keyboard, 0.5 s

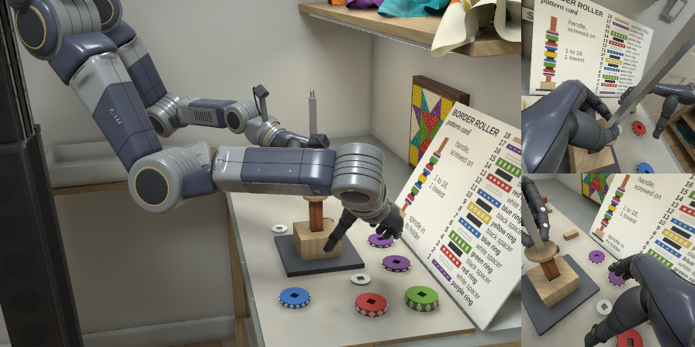R 141 434 826, -29 88 38, 79 0 61, 96, tips 15 -12 123, 21 106 124, 4 106 125, -13 107 122, -28 104 102. L 85 379 947, 10 50 -86, -99 -2 -13, 1, tips 15 -35 124, 16 -57 125, 7 -45 63, -10 -43 56, -22 -42 51. Base. Camera 544, -2 35 94, 100 5 0

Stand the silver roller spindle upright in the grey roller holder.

L> f6 x1
